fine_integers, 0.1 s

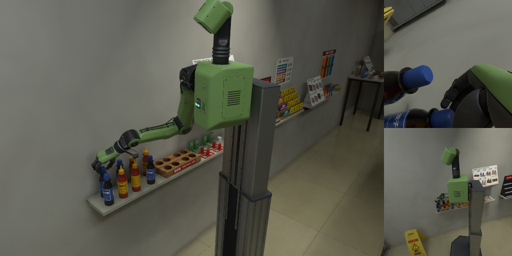R 456 -386 157, 19 -48 -86, 98 17 12, 31, tips 15 24 124, 24 68 126, 6 71 125, -10 40 66. Base. Camera 637 893 844, -44 -83 -36, -89 46 2
45571,-38572,15723,17374,19934,-3379,3084,1523,2369,12426,2364,6839,12557,630,7066,12491,-997,4003,6609,0,0,0

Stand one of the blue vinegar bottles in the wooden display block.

45574,-38589,15507,17393,19939,-3328,2291,1523,2769,12426,2364,6239,12557,630,6754,12490,-996,4002,6688,0,0,2
